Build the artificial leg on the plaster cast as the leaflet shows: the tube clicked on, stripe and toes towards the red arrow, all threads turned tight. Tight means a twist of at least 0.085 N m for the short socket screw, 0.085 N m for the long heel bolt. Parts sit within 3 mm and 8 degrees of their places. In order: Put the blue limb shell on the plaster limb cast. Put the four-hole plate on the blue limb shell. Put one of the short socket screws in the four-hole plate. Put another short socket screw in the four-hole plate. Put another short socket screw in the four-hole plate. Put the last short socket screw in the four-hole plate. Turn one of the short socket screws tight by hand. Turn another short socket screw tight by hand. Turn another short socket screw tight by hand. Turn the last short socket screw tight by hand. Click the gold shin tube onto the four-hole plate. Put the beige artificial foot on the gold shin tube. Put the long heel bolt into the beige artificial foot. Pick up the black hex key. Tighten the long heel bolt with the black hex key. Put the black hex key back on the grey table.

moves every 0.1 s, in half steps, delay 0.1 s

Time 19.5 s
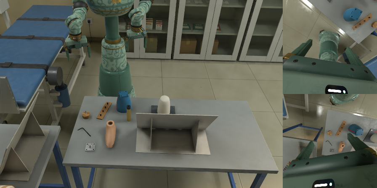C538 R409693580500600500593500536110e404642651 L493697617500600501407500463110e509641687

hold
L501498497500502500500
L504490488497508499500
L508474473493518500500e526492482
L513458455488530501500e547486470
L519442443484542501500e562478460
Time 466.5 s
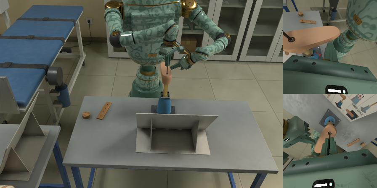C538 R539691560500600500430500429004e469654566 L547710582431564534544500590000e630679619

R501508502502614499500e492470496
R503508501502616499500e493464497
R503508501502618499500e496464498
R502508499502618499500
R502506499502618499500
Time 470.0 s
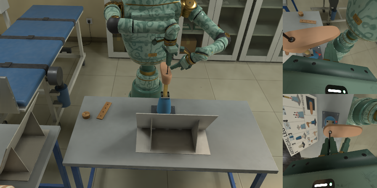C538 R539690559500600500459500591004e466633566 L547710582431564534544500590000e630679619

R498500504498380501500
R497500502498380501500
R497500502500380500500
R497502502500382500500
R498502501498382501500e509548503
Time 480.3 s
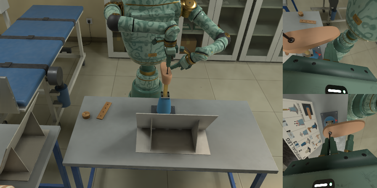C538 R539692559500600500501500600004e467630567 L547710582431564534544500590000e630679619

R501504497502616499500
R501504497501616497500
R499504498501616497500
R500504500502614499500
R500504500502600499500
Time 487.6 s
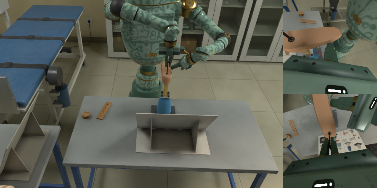C538 R538692559498600499600502496007e471613572 L547709582431564533544500590000e630679619

hold
R503496498501492497500
R503490498501474497500
R504488499501438497500
R504486499501404497500
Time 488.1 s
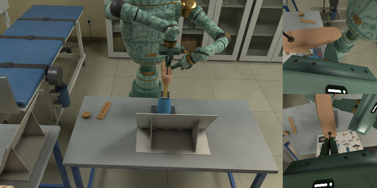C538 R538692559498600500600502510005e471614572 L548709581431564533544500590000e630679619

R503488501501386497500
R501494502499382498500
R501500502497382499500
R499502503498382501500
R501502504498382501500
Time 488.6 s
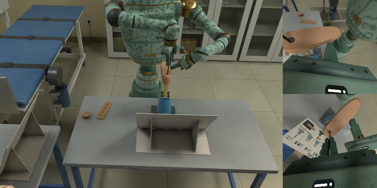C538 R539690559500600500543500590004e467624568 L547710582431564534544500590000e630679619

R501500504498380501500
R499500503498380501500
R498502504498380501500
R498502504498380501500
R498500504498380501500
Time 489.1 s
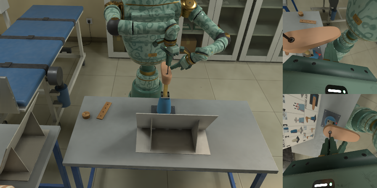C538 R539690559500600500440500580004e466636566 L547710582431564534544500590000e630679619

R498500504498382501500
R497502502498380501500
R497502502498380501500
R497500502500380500500e509546503
R497500502500380500500
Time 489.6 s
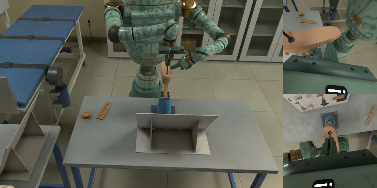C538 R539690560500600500401500485004e467646565 L547710582431564534544500590000e630679619

R498502501498384501500
R497502499498398501500
R497500499500418500500
R498498501500452500500e503504501
R501498502500482500500
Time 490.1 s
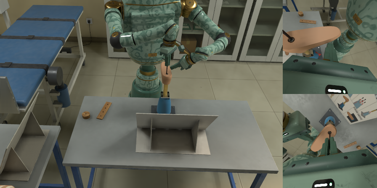C538 R538690559500600501450501414004e469656567 L547710582431564534544500590000e630679619

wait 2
R498500501
R500502500
R500502500
hold
R500506500
R500510500
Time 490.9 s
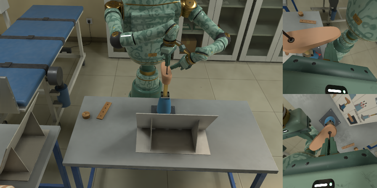C538 R539690559500600500453500412004e469656567 L547710582431564534544500590000e630679619

R500514500
R500516500
R500518500
R500518500500504500500
R500518500500530500500
R500516500500560500500
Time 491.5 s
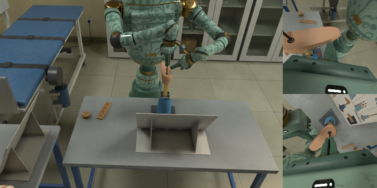C538 R539690560500600500452500412004e469656567 L547710582431564534544500590000e630679619

R500516500502586499500
R503516501502604499500
R503516501503612501500
R502516499503614501500e496476498
R502508499502612499500
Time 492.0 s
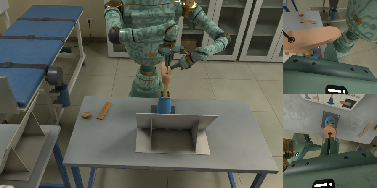C538 R539692560500600500405500469004e467648566 L547710582431564534544500590000e630679619

R502508499499614498500
R502508499499616498500
R502506499500618500500
R502506499503616501500
R502506499503612501500
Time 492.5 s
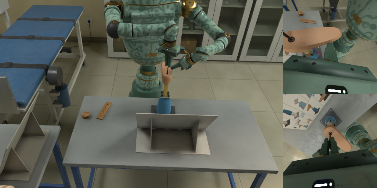C538 R539692559501600499423501563008e466639565 L548710582431564534544500590000e630679619

R501506502503600501500
R501504502502582503500
R502504499501548502500
R500500500500518500500
hold
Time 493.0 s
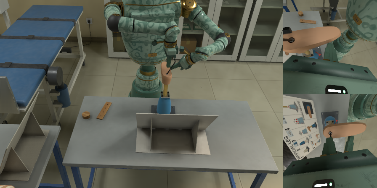C538 R540693559500600500488500599000e467631566 L547710582431564534544500590000e630679619

R498498501
hold
R500500500500500500530
R498500501499500496500
R498500501500500490500
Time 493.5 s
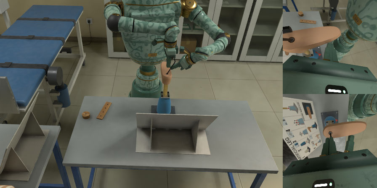C538 R540693559500600500489500599015e467631566 L547710582431564534544500590000e630679619

R498500501501500480500
R498500501501500470500
R496500501502500464500
R496500501503500462500
R496500501503500462500
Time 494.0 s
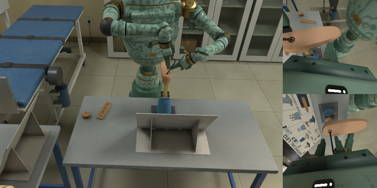C538 R539693559520598501490501599030e455637565 L547710582431564534544500590000e630679619

R496498501503500462500
R496498501503500462500
R494498502503500462500
R494498502503500462500
R494498502503500462500
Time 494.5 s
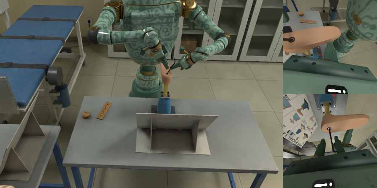C538 R538693559552585504490501600030e437651567 L547710582431564534544500590000e630679619

R496496501503500462500
R494496499502500460500
R494496502503498462500
R492496503504500463500
R494496502503500472500
